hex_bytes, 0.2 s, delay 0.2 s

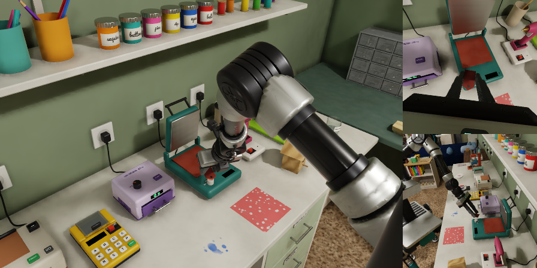R 43 728 863, -19 83 53, 94 0 33, 35. Camera 843, 1 56 83, 100 -2 0

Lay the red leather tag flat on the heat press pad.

8E78058E3800800800CCE
